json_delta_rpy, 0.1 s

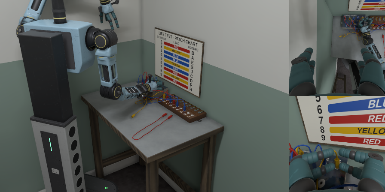R 572 -351 99, 95 -32 -4, -32 -95 -1, 8, tips 19 -13 107, 19 11 107, -19 12 108, -19 -12 107. L 447 -62 499, 29 2 -96, -52 -84 -17, 112, tips 19 66 131, 19 -66 131, -19 -66 131, -19 66 131. Base. Camera -1133 -926 853, 84 34 -43, 37 -93 -2

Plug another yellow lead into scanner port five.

{"right": {"position": {"x": -19.4, "y": 6.0, "z": 13.0}, "rotation": {"roll": 1.5, "pitch": 0.9, "yaw": 2.5}, "grip": 0.27, "ring": {"ring_x": 0.0, "ring_y": -2.4, "ring_z": 0.0}}, "left": {"position": {"x": -0.6, "y": 0.2, "z": 0.2}}}
